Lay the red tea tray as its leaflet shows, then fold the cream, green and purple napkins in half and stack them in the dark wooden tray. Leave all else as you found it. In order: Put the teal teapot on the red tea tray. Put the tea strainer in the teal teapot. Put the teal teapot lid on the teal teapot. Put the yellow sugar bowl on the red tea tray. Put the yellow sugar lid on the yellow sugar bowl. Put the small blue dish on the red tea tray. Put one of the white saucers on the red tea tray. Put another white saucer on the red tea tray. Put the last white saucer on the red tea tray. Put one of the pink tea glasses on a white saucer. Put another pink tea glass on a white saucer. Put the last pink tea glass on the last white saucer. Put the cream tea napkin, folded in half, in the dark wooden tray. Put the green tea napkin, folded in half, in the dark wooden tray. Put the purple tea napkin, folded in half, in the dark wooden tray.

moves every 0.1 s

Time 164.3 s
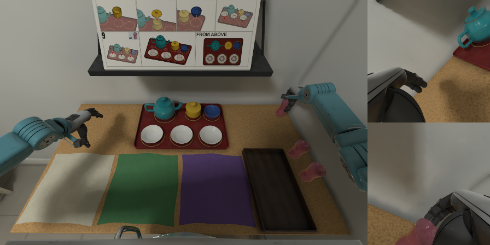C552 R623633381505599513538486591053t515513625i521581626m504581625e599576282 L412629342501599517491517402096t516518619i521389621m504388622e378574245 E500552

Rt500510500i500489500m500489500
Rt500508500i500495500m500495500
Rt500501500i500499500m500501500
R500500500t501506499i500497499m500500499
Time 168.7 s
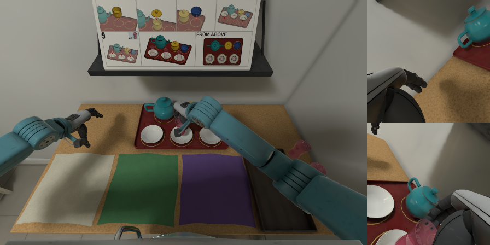C552 R496623348493599512455486588042t515517624i521573625m504574625e570594278 L412629342501599517491517402096t516518619i521389621m504388622e378574245 E500552

R454499500500489500500
R457500500500490501500
R462500501500491501500
R465500501500492500500e477488510
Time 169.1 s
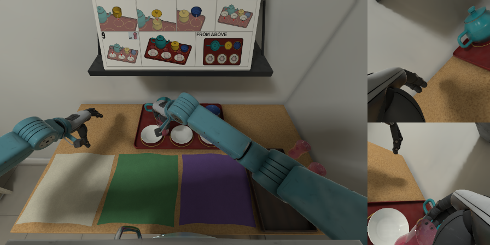C552 R478623348492599511443486581042t515517624i521573625m504574625e557591282 L413629342501599517491517402096t516518619i521389621m504388622e378574245 E500552

R469500502501494500500e482486511
R474502502501496501500e485486511
R480505501500497501500e489487510
R485508501500498500500e492489508
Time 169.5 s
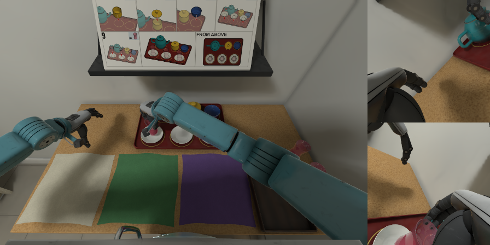C552 R469625349491599511438486577042t515517624i521573625m504574625e550585287 L413629342501599517491517402096t516518619i521389621m504388622e378575245 E500552

R492509501500498500500e496493505
R498508500e500497503
R501505500e502499501
Re501500500
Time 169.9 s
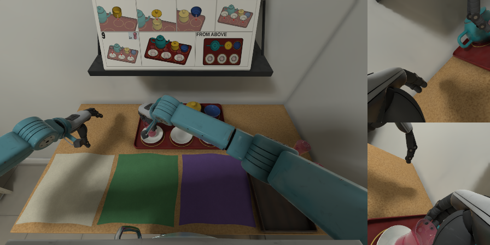C552 R466628349491599511437486576042t515517624i521573625m504574625e549583289 L412629342501599517491517402096t516518619i521389621m504388622e378575245 E500552

hold
hold
R500500500
R500502500e501498502
R499503500e501496504
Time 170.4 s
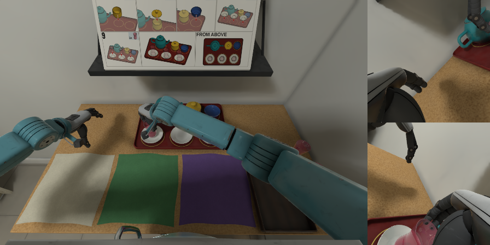C552 R466628349491599511437486576042t515517624i521573625m504574625e549582289 L412629342501599517491517402096t516518619i521389621m504388622e378575245 E500552

R500503500e501495504
R500503500e500496504
R500503500499501499500e500496503
R500504499e499496503
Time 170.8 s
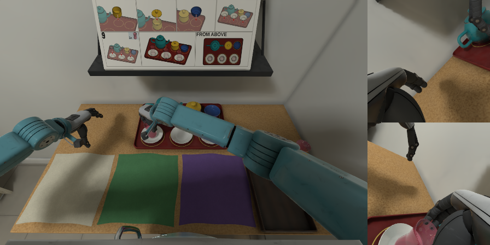C552 R466630349492599510438487577042t515517624i521573625m504574625e550580290 L413629342501599517491517402096t516518619i521389621m504388622e378574245 E500552

R499503499e500495503
R500502500t500512499m501496499e501496503
R500503500e500496503
R500503500e500497502
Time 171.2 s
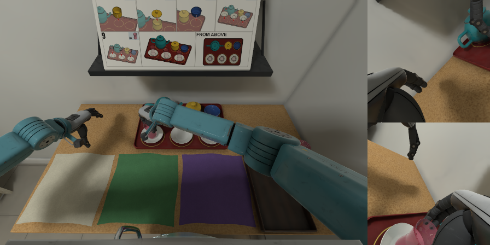C552 R466631349492599510438487577041t515517624i521573625m505574625e550579292 L412629342501598517491517402096t516518619i521389621m504388622e378575245 E500552

R500500500e500501499
hold
hold
R500500500
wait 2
Rt500508499i500496499m500497499
Rt500502500i500499500m500499500
Rt500499500i500501500m500501500
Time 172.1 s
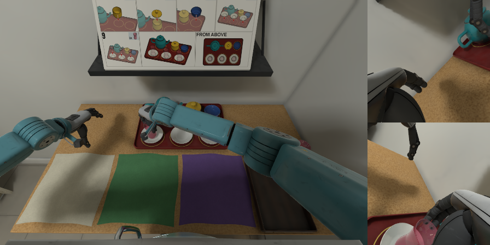C552 R466631349492599510438487577042t515517625i521573625m505574625e550579292 L413629342501599517491517402096t516518619i521389621m504388622e378575245 E500552

Rt500499500i500501500m500502500
Rt500498500i500502500m500502500
Rt500498500i500503500m500503500
Rt500494500i500507500m500507500
Rt500489500i500512500m500512500
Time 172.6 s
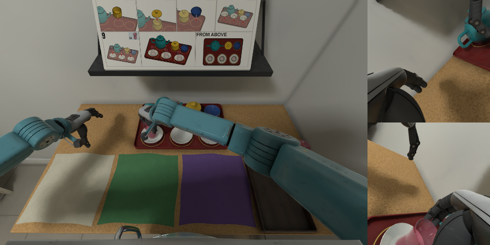C552 R466631349492599510438487577051t515513625i521578625m505579625e550579292 L412629342501599517491517402096t516518619i521389621m504388622e378575245 E500552

Rt500491500i500511500m500511500
hold
hold
hold
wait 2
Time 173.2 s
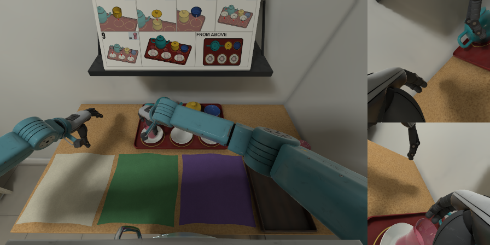C552 R466631349492599510438487577070t515504625i521589625m504589625e550579292 L412629342501599517491517402096t516518619i521389621m504388622e378575245 E500552

R501495500501499500500t500501500
R502489499502499501500e508495505
R504483498502500502500e514492508
R509480497502502502500e517494507
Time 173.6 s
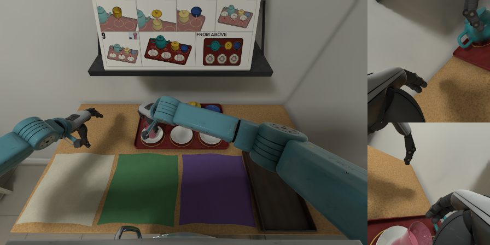C552 R467625348490599512438484576070t515504625i521589625m505589625e553577293 L413629342502599517491517402096t516518619i521389621m504388622e378574245 E500552

R520485495501505501500
R531492494501508501500
R540498492500510500500
R546499491500512500500
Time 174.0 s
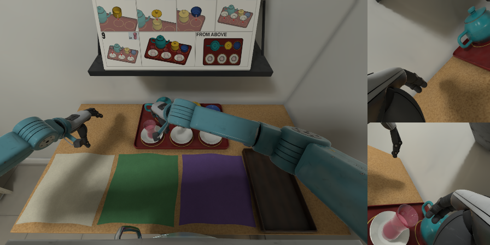C552 R482622345491598515448482584070t515504625i521589625m505589625e566579292 L412629342502598517491517402096t516518619i521389621m504388622e378574245 E500552

R549499491500514500500
R551501491499514499500
R550501493499515499500
R549502495499515499500t500499500i500501500
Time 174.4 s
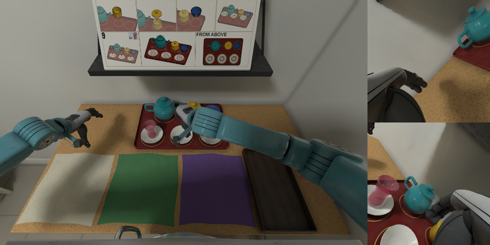C552 R501622342494598516465483592070t515504625i521589625m505589625e582583286 L412629342502598517491517402096t516518619i521389621m504388622e378574245 E500552

R546502496499515500500
R543502496499514500500
R539501496499512499500
R536501497499511499500e520497490
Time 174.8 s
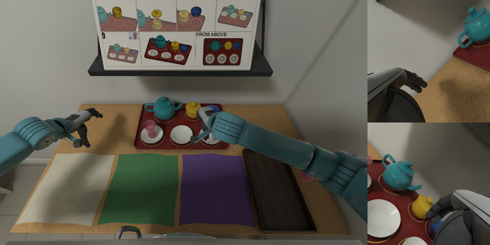C552 R522622340497599516486484598071t515504625i521590625m505589625e593585279 L412629342502598517491517402096t516518619i521389621m504388622e378574245 E500552

R531501497500510499500e518497491
R527501497500509499500e515498491
R523501498499508500500
R519501499499506500500
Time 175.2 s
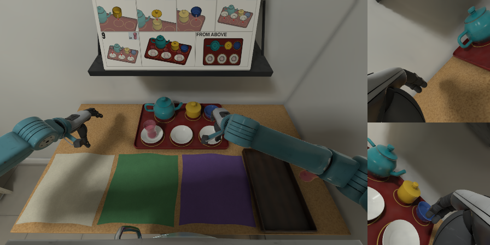C552 R532623339499599516498484599071t515504625i521590625m505589625e600584275 L412629342501598517491517402096t516518619i521389621m504388622e378574245 E500552

R511501499500503500500
hold
hold
hold
Re496506497
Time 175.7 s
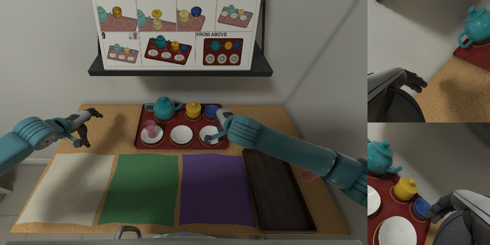C552 R535623339500599516500484599071t515504625i521590625m505589625e601584274 L412629342501599517491517402096t516518619i521389621m504388622e378574245 E500552

Re490518488
R499500500e484526481
Re480528478
Re477527477
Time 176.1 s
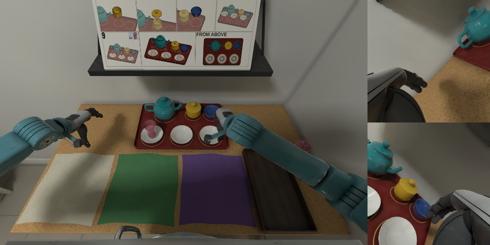C552 R535623339499599516500484599071t515504625i521590625m505589625e595593267 L412629342501598517491517402096t516518619i521389621m504388622e378574245 E500552

Re474526477
Re471524477
Re467522477
Re464519478
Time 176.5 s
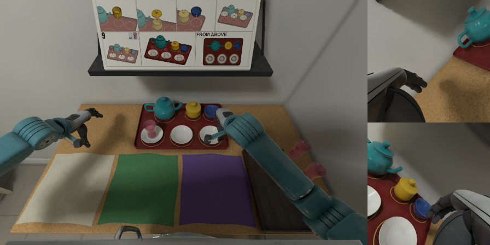C552 R535623339499599516500484599071t515504625i521590625m505589625e583603257 L412629342501599517491517402096t516518619i521389621m504388622e378574245 E500552

Re468514482
hold
hold
R501500500
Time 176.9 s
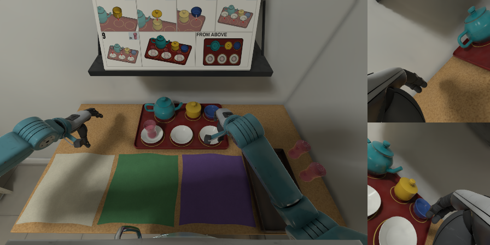C552 R535623339500599516500484599071t515504625i521590625m505589625e575607252 L413629342501598517491517402096t516518619i521389621m504388622e378575245 E500552

hold
hold
R507500499500502500500
R518500497500505500500
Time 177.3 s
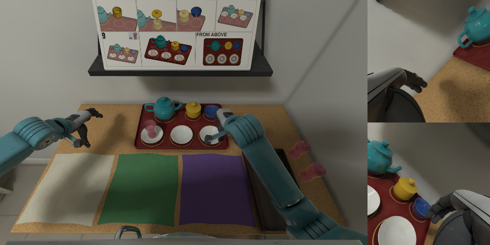C552 R536623339500599516501484599071t515504625i521590625m505589625e576607252 L413629342501599517491517402096t516518619i521389621m504388622e378575245 E500552

R529501495499508500500
R537501494499510500500
R543501494500512500500
R548501492499514499500
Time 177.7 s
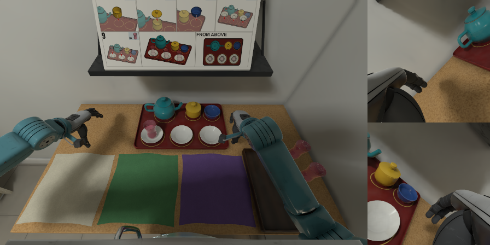C552 R549623337501599515513485598071t515504625i521590625m505589625e581607247 L413629342502598517491517402096t516518619i521389621m504388622e378575245 E500552

R552501492499515499500
R553501492499515500500
R553501492499514500500
R552501491500514500500
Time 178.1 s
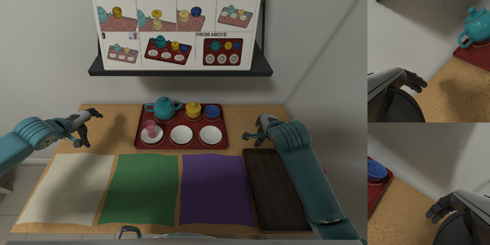C552 R574624332505599513537486592071t515504625i521590625m505589625e588606240 L412629342502598517491517402096t516518619i521389621m504388622e378575245 E500552

R551501491500513499500
R550501491499512499500
R546501491499511500500
R541501492499510500500e514494491
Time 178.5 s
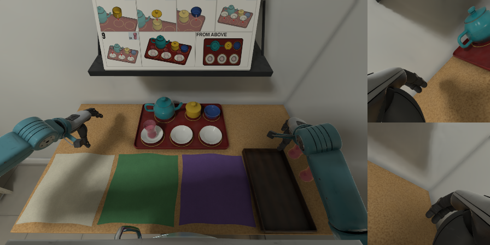C552 R596624328507599511553487584071t515504625i521590625m505589625e594604235 L412629342502598517491517402096t516518619i521389621m504388622e378575245 E500552

R536500493500509500500
R532500494500508500500
R527501494499506500500
R523501495499505499500
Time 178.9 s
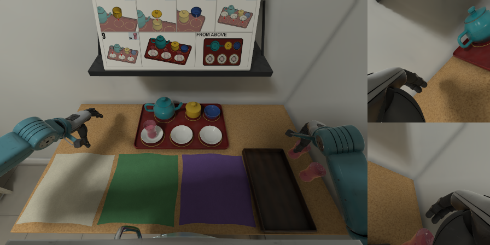C552 R610624325507599510562488577071t515504625i521590625m505589625e598602232 L412629342501598517491517402096t516518619i521389621m504388622e378575245 E500552

R516500497500504499500
R507500499500502500500
hold
hold
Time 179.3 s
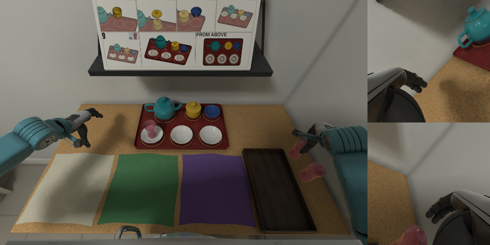C552 R614624324508599509565488575071t515504625i521590625m505589625e599602232 L413629342501599517491517402096t516518619i521389621m504388622e378575245 E500552

R500503501
R501506502
R502508502
R502509502
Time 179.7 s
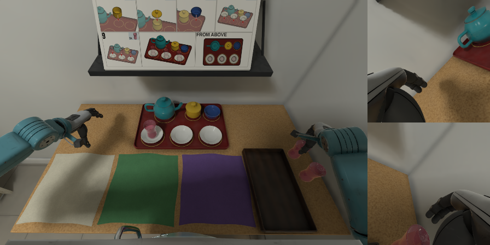C552 R615627325508599509565488575071t515504625i521590625m505589625e598602232 L413629342501599517491517402096t516518619i521389621m504388622e378575245 E500552

R501509502500499500500
R501509501
R501509500
R500508500i500499500
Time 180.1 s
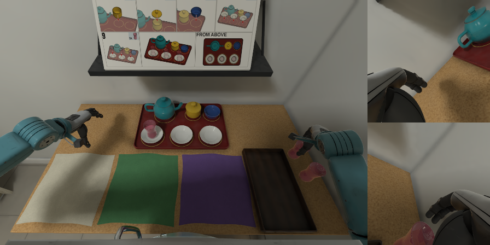C552 R615631326508599509564488576071t515504625i521590625m505589625e598602231 L413629342501599517491517402096t516518619i521389621m504388622e378575245 E500552

R500506500t500501500
R500505500
hold
hold
